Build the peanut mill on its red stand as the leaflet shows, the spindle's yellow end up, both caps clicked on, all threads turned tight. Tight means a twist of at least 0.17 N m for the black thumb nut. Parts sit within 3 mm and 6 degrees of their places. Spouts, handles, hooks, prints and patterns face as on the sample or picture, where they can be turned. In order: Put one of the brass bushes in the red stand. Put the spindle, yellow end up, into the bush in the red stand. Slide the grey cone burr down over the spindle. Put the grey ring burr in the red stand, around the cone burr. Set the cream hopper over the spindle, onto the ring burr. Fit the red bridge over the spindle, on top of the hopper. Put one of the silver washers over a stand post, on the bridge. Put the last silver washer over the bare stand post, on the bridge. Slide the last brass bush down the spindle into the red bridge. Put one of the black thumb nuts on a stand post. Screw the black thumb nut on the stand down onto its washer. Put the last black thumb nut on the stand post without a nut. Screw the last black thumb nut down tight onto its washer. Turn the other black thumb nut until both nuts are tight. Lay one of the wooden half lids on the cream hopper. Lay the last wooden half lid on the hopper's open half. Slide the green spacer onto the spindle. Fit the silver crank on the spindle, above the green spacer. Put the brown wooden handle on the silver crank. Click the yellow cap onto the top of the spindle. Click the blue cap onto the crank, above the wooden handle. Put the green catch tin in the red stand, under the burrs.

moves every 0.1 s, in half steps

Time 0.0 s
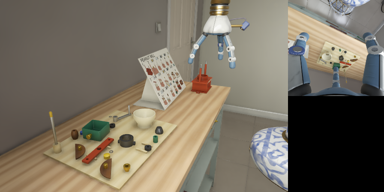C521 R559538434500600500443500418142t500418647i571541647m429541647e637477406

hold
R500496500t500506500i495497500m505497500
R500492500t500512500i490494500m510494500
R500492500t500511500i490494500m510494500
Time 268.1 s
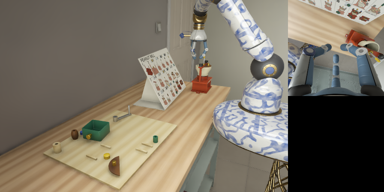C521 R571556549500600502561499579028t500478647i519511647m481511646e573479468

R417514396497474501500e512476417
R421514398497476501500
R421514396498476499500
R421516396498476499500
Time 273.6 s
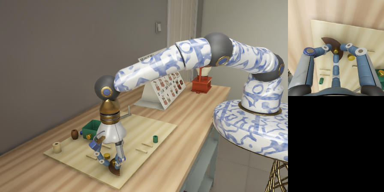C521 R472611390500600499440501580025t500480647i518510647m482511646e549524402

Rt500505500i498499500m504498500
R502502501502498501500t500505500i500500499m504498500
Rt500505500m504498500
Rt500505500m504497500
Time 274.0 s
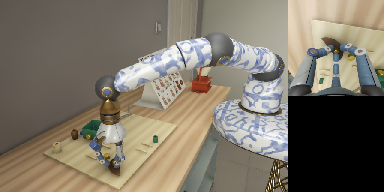C521 R472611390500600500439500579017t500486647i518511647m487508646e549524401

Rt500505500m504497500
Rt500499500i501500500m504497500
Rt500503498i497498499m503498498
Rt500507496i492495497m508495495
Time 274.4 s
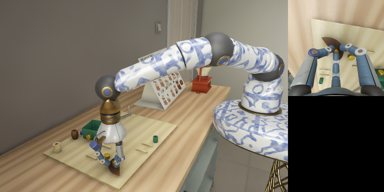C521 R472611390500600500439500579013t500488646i516509646m489506646e549524401

Rt500512494i487493494m512493492
R499500502
R499490502t500507497i493496496m508494495
R500480500i492495496
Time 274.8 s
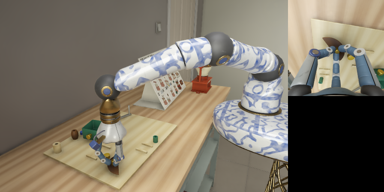C521 R472610390500600500439500579008t500490646i513508645m491506645e549523401

R500464500
R500452500t500507496m509494495e509482499
R500456500
R502468501t500508496i492495495m509494494
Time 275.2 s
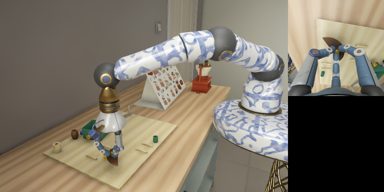C521 R472602390500600500439500579008t500490645i513508645m491506645e551520401

R500484500i491494495
Rm510494494
R500500500
hold
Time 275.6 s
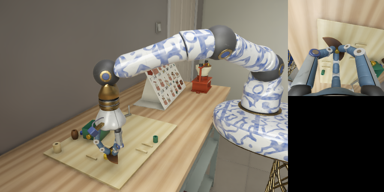C521 R472600390500600500439500579008t500490646i513508645m491506645e551519402

R501498503
R502490505500502500500
R507480511
R519468530500504500500
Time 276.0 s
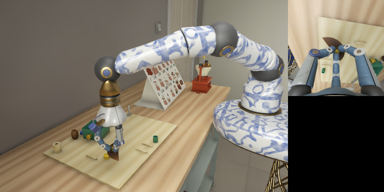C521 R473598392500600500440500580008t500490646i514508645m491506645e552517402

R532462552500506500500
R545456574498508499500
R553456592498508499500e542426518
R557460600501508498500
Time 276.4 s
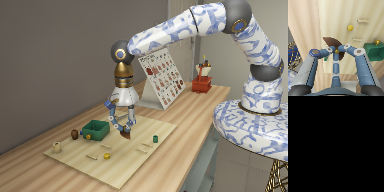C521 R482589406499600499444501583008t500490646i513508645m491506645e560502404

R557462600503510499500
R558464603501510498500
R560466603501510498500
R559468605501510498500e533452538
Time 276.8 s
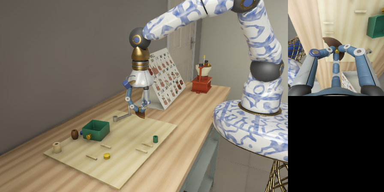C521 R496580431499600499451501587008t500490646i513508645m491506645e569488412

R559470605501508498500m509493495e531458537
R559472605501508498500e530462541
R559472605501510498500e527466542
R559472605501510498500
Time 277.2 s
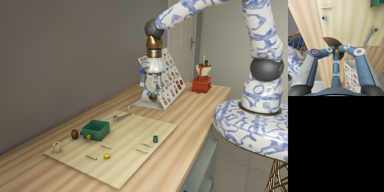C521 R507575451499600498456501590008t500490646i513508645m491505646e576479422

R557474605501510498500
R559474605503510499500
R559474605503510499500
R557476605501510498500
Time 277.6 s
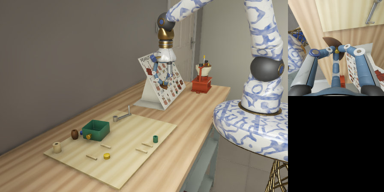C521 R522569477499600498464501593008t500490646i513507645m491505646e582473432

R558478607501508498500i491493494e506492536
R559478605501508498500e503494533
R558478603501510498500e499496536
R557478605500510500500e492500538
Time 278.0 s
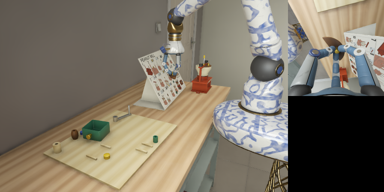C521 R535564500499600498471502596008t500490646i513507644m491505646e583471441

R559480605500510500500
R559482605503508499500
R560482603503508499500
R559482605503510499500
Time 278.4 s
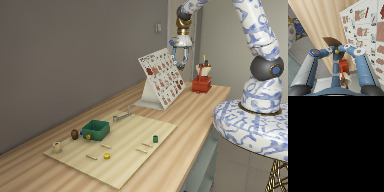C521 R548560523499600498477502597008t500490646i513507644m491505646e580472451

R557484605501510498500
R559484605500510500500e470526568
R561486606502510501500e475530572
R561486606502510501500e483532579
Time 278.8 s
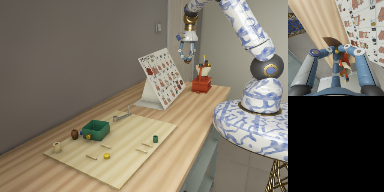C521 R562557547499600497485502599008t500490646i513507644m491505646e574478466

R559488605502508501500e491536586
R561492606503508499500
R561494606503510499500
R563496607502510501500
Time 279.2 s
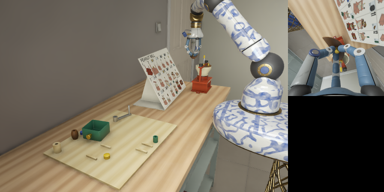C521 R575555570499600497491503600008t500490646i513507644m491505646e574487487

R561502606502510501500
R555510597503510499500
R548516588503508499500
R536526565502506501500
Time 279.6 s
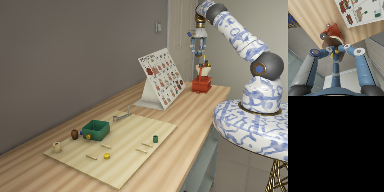C521 R587558590500600497498503600008t500490646i513507644m491505646e583500509

R523538543502506501500
R508546520
R502552507e484516503
R500542500
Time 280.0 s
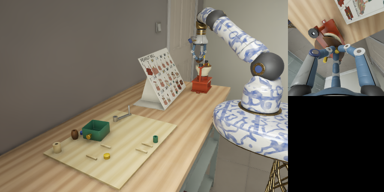C521 R589569594499600497500503600008t500490646i513507644m491505646e585507514

R500526500
R498512499
hold
hold
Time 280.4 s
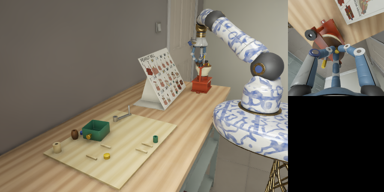C521 R589571594499600498500502600008t500490646i513507644m491505646e584508514

hold
hold
R498502499501500498500
R499504497500498496500
R499508497
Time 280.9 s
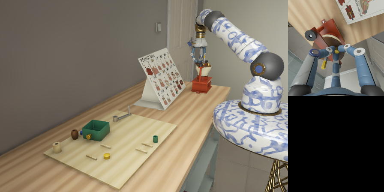C521 R589572594501600498499502600008t500490646i513507644m491505646e583508514

R501510498
R505506498t500509495i491494495m508493494
R508504496
hold
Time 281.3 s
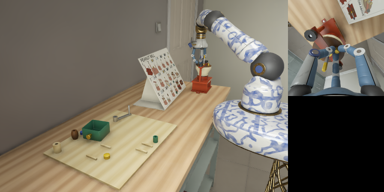C521 R590574593501600498499503600008t500490646i513507644m491505645e583508513

R503504499
R500504500
R497504501
hold
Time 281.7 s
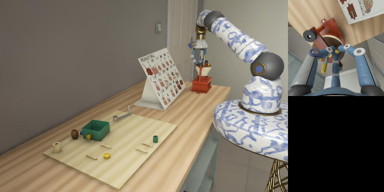C521 R590575593501600498499502600008t500490646i513507644m490504645e583508513

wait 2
Rt500504498i496497498m504497498
R500500500t500501500i499500500m501500500
Rt500499500i501500500m499500500
Rt500499500i501501500m499501500
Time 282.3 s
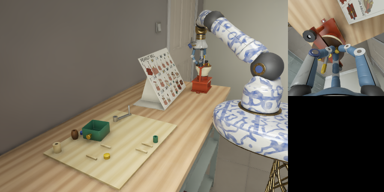C521 R590575593501600498499502600010t500489646i514508645m489505646e582508513

Rt500498499i502501499m498501499
Rt500497499i502501499m498501499
Rt500490500i507504501m493505500
Ri507504502m493505501
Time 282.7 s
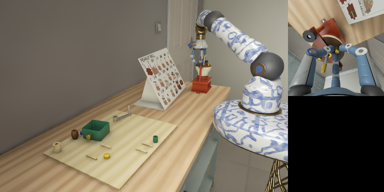C521 R590575593501600498499502600018t500484645i517510644m486507645e582508513

Rt500493501i505503502m494504501
Rt500496501i501501501
R501494498t500496501i498499501m498501501
R501484498m499501501
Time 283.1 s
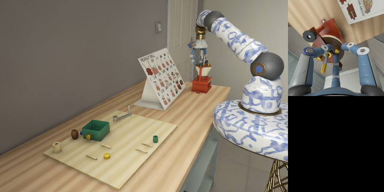C521 R589574593501600498499503600030t500478646i521512646m481511646e583508513

R500468500t500497501
R500450500t500500501
R500444496t500501500
R495450490
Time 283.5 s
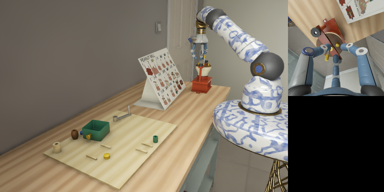C521 R590565593501600498499502600030t500476647i520511647m480511647e585505513

R483460470500498500500t500499500i502501500m499501500
R469472446500494500500
R458482424500494500500t500499500i501501500e453448425
R452494412500494500500e453446414
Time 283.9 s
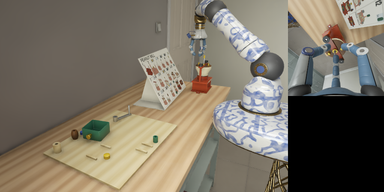C521 R583558582501600498496502600033t500476647i521512647m479512647e579496502

R448500406500492500500e461448409
R448504404498492499500e473454411
R446510403497492501500e482458412
R448512406498494499500
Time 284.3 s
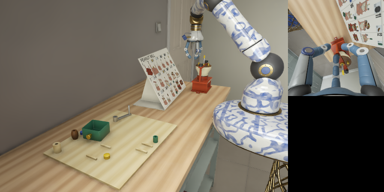C521 R572559561500600499490501599033t500476647i521512647m479512647e572485481

R449512406498494499500
R448514406498492499500
R449514406498492499500
R450516405497494501500e511476431
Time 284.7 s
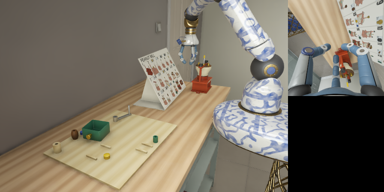C521 R562562543501600499485501599033t500476647i521512647m479512647e573477464

R452518405497494501500
R449518406498492499500
R451518407500494500500
R452520405500494500500
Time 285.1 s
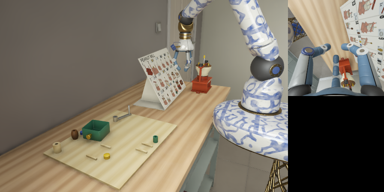C521 R550565522501600499480501598033t500476647i521512647m479512647e578473450

R454520406498494499500e517494453
R452520405497492501500e514496456
R454520406497492501500e513496460
R458522407500494500500e510498461
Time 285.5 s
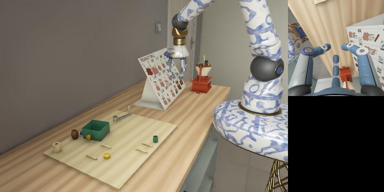C521 R539571499501600499474501597033t500476647i521512647m479512647e581472440

R456524405500494500500e506502462
R456522405499494502500e503504463
R458524407497494501500e499508463
R458526406497492501500e495512462
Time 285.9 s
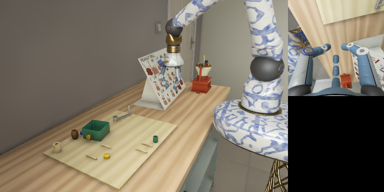C521 R530575480501600500471500596033t500476647i521512647m479512647e582473431

R456526405500492500500
R458528406500494500500
R461530404499494502500
R462530407499492502500
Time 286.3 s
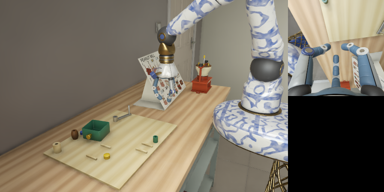C521 R520583456501600500465500594033t500476647i521512647m479512647e579477421

R461534409499492502500
R461538409499494502500e479532454
R464540414499494502500e479534454
R467544422499494502500e478536462
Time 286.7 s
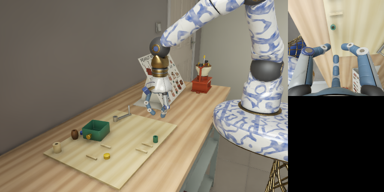C521 R511591436501600501460500592033t500476647i521512647m479512647e575484411

R475544442497494501500e478532473
R485544467497496501500
R493540485
R498528495
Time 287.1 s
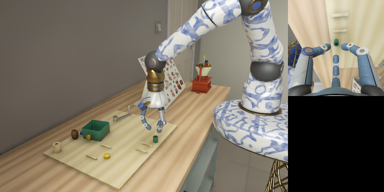C521 R508601427501600500457500590033t500476647i521512647m479512647e570490406

R500514500
R499506502
hold
hold
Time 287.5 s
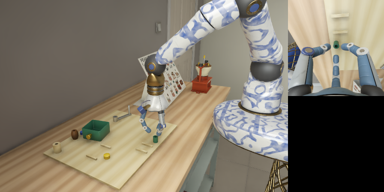C521 R508603427500600499457501590033t500476647i521512647m479512647e569491406

hold
hold
R502510501502498501500
R501522503
R501532503
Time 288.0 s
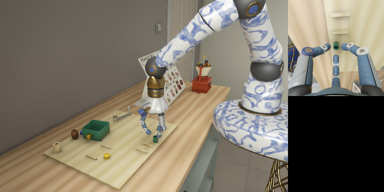C521 R508606427500600500457500590033t500476647i521512647m479512647e568492406

R500536500
R500528500
R500518500
hold
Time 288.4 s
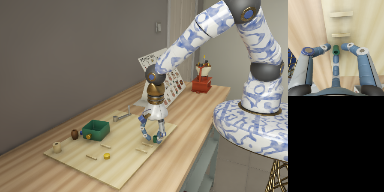C521 R508612427500600500457500590033t500476647i521512647m479512647e565495406

hold
hold
Rt500505500i495497500m505497500
hold
Rt500505500i495497500m505497500
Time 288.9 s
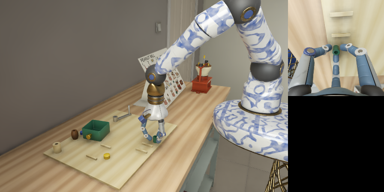C521 R508612427500600500457500590024t500480647i517510647m483510647e565495406

Rt500505500i495497500m505497500
Rt500505500i495497500m505497500
Rt500505500i495497500m505497500
Rt500501499i498499499m502499499
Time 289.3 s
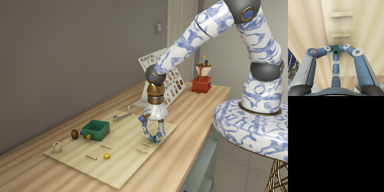C521 R508612427500600500457500590016t500484647i514508648m486508648e565495406

Rt500505497i493496496m507496496
Rt500509495i488493492m512493492
Rt500511494i485492491m515492491
R500496500t500511495i486492492m514492492
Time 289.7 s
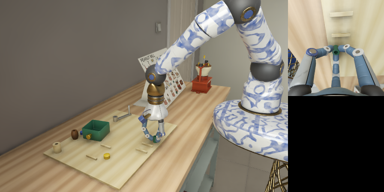C521 R508612427500600500457500590014t500485646i513508646m487507646e565495406

R500486500
R502472501
R502458501
R500454500
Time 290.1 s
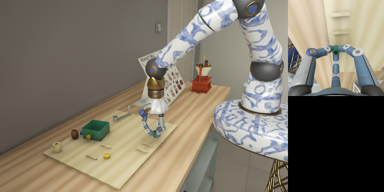C521 R508605427500600500457500590014t500485646i513508646m487507646e568492406

R499462502e518486498
R500476500
hold
hold
hold
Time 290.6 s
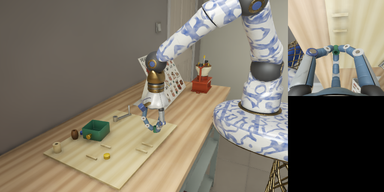C521 R508601427500600500457500590014t500485646i513508646m487507646e571490406

R500490504
R503480510
R510468525500498500500
R516458544
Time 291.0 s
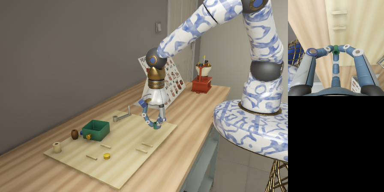C521 R509597430500600500456500590014t500485646i513508646m487507646e572487408

R523452564500498500500
R528452581500498500500
R531454588500498500500
R532456591500496500500e520472544
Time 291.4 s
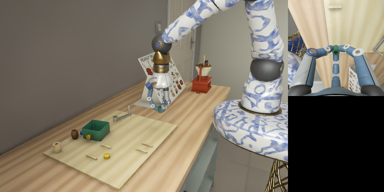C521 R514586447499600500455500589014t500485646i513508646m487507646e577479418

R534460592i487491492
R535462594501498498500
R537466595501498498500
R537468595
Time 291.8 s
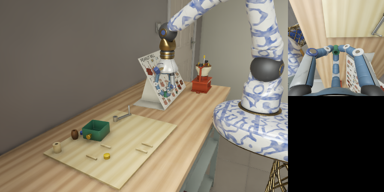C521 R522578467499600499453500588014t500485646i513507646m487507646e582474429

R538468593501496498500
R540468594e508490535
R540470592502498501500e505492532
R541472590502498501500e503494533
